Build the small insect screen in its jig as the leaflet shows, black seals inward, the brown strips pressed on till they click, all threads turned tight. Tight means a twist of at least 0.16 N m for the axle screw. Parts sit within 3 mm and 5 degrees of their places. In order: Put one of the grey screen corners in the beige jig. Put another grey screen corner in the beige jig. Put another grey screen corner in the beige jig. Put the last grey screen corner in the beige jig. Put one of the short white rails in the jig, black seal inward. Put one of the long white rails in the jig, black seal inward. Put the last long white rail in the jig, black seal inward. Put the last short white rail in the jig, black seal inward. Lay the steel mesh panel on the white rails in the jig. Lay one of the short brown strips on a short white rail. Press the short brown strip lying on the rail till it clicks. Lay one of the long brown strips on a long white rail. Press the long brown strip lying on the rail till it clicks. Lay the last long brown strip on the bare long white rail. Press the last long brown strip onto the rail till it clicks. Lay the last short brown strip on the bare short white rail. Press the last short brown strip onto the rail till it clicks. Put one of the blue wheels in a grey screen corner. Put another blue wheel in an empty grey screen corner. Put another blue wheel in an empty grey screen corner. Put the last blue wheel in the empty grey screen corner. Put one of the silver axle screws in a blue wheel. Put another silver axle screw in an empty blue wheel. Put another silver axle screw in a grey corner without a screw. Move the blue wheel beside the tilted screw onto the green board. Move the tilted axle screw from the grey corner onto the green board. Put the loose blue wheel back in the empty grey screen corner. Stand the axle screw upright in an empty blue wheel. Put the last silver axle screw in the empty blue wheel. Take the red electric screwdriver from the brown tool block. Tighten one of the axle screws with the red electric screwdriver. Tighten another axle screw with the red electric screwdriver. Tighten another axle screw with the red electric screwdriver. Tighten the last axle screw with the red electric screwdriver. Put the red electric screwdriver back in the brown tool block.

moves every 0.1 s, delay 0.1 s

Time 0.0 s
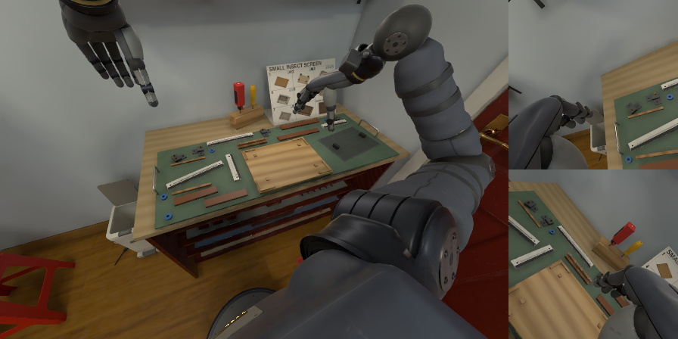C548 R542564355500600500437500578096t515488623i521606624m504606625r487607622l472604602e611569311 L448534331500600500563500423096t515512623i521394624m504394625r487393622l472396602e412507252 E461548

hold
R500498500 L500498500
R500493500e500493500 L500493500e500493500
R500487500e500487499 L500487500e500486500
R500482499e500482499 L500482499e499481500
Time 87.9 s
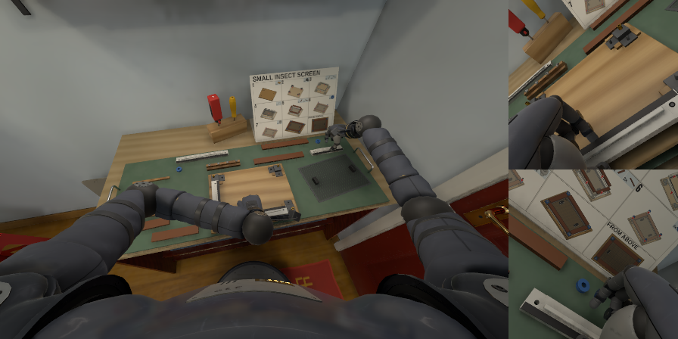C555 R588646387500600500480500598021t515522624i515573626m506543574r490540566l479539559e604599284 L502650304500600499520499402015t515474624i515434625m507455563r490457556l478459551e428604297 E500555

hold
L500500499
L500501499
hold
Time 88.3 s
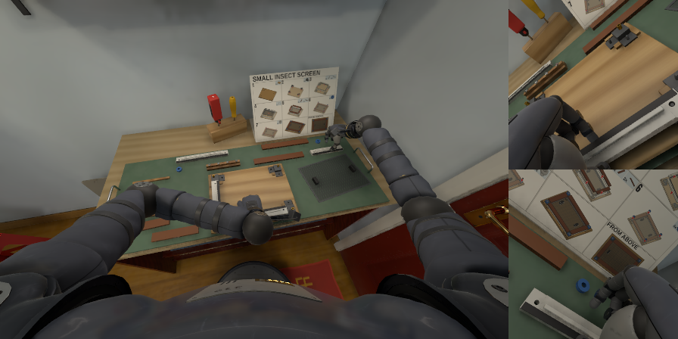C555 R588646387500600500480500598021t515522624i515573626m506543574r490540566l479539559e604599284 L502650304500600499520499402015t515474624i515434625m507455563r490457556l478459551e428604297 E500555

Lt502488497
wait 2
Lt501494499i501505499
Lt499500500i500501500
Lt500502500i500499500
Lt500503500i500498500
Lt500504500i500496500
Lt500504500i500496500
Lt500502500i500496500m500501503r500501502l500501501
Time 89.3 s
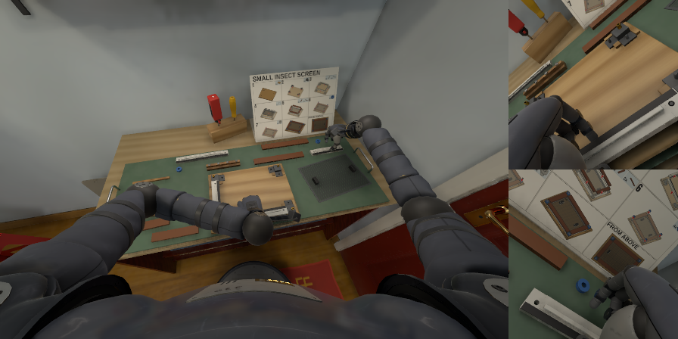C555 R588646386500600500480500598021t515522624i515573626m506543574r490540566l479539559e604599284 L502650304500600499520499402020t515478624i515430625m507455563r490457556l478459551e428604296 E500555

Lm500501507r500503503l501503503
Lt500501500i500498500m500502507r500502506l500502505
Lm500500506r500501504
L499494501m499500505r500500503l500500502
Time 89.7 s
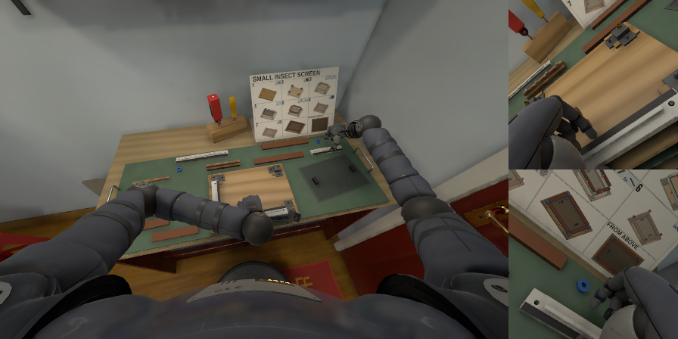C555 R588646387500600500480500598021t515522624i515573626m506543574r490540566l479539559e604599284 L502650304500600499520499402023t515480624i515427625m507457569r490460560l479461554e428604297 E500555

L499484501r500500502l501500502
L494477507r500500502e495488508
L485475519r500500502l501500502e483481510
L475480529r500500502l500500502e471479507
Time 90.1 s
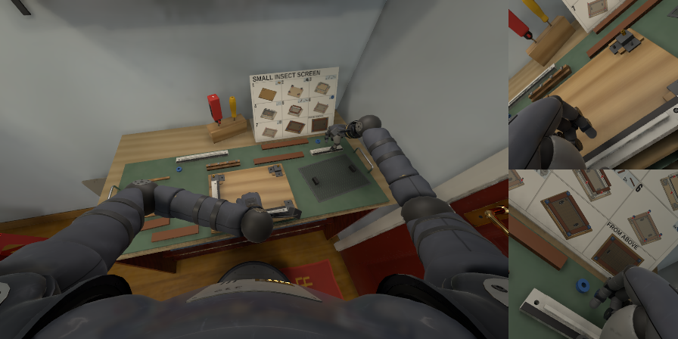C555 R588646387500600500480500598021t515522624i515573626m506543574r490540566l479539559e604599284 L501644305501600499520499402024t514480624i515426625m506457574r490460563l479461557e427602298 E500555

L468490535r500500502e463479501
L465497539e460479496
L465499540e463480493
L466499540e467481492
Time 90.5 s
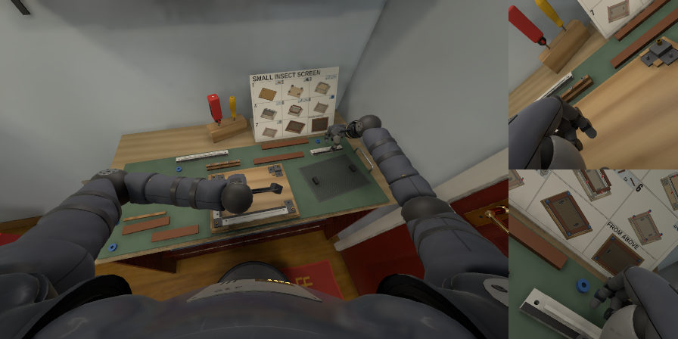C555 R588646386500600500480500598021t515522624i515573626m506543574r490540566l479539559e604599284 L486639322500600499520499402024t514480624i515426625m506457574r490460566l478461559e408590298 E500555

L466500540e470482491
L466500540e474483491
L466500540e478485491
L465499540e483487492
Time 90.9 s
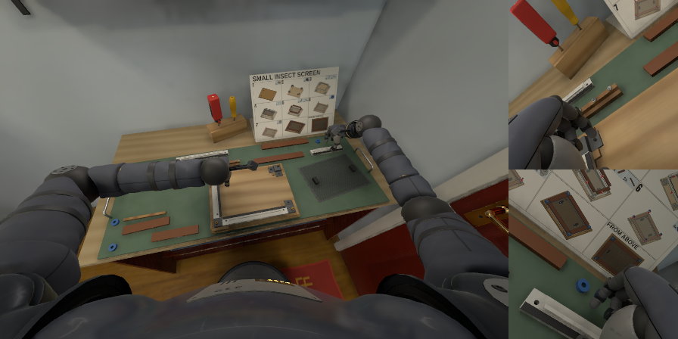C555 R588646386500600500480500598021t515522624i515573626m506543574r490540566l479539559e604599284 L473639338500600499520499402024t515480624i515426625m506457574r490460566l478461559e398584295 E500555

L465500540e485488493
L466500540e488489495
L466499540501499500500e492490497
L466501539
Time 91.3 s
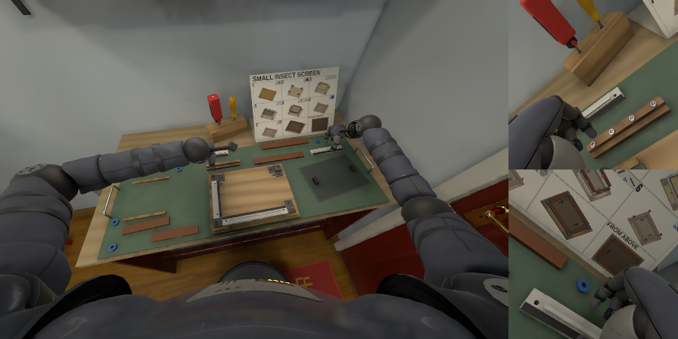C555 R588646386500600500480500598021t515522624i515573626m506543574r490540566l479539559e604599284 L455638358500600499520499402024t515480624i515426625m506457574r490460566l478461559e391577292 E500555

L466503539
L471510533
L480519524
L489520513
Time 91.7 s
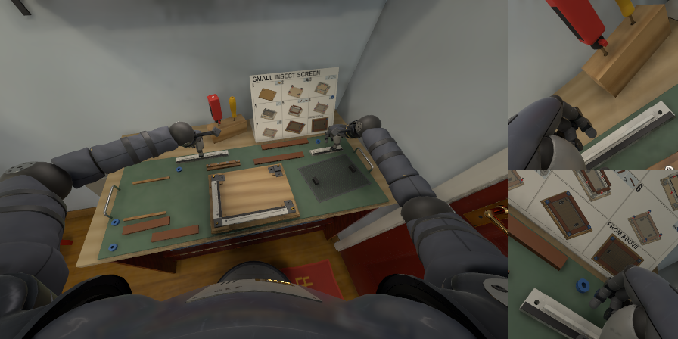C555 R588646386500600500480500598021t515522624i515573626m506543574r490540566l479539559e604599284 L442642373501600499521499402024t515480624i515426625m506457574r490460566l478461559e391578293 E500555

L496510504
hold
hold
hold
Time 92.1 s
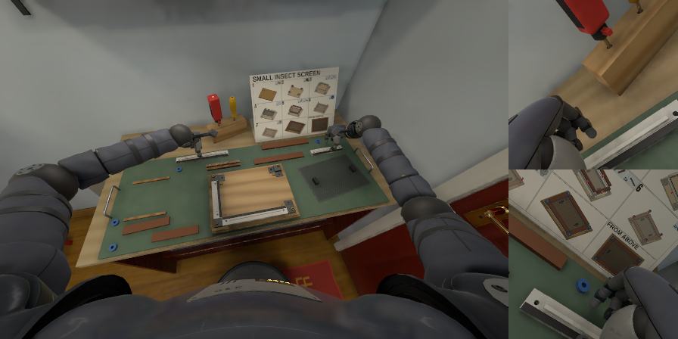C555 R588646386500600500480500598021t515522624i515573626m506543574r490540566l479539559e604599284 L440646376500600499521499402024t515480624i515426625m506457574r490460566l478461559e392579293 E500555

hold
L500509500
L501516500
L501516500
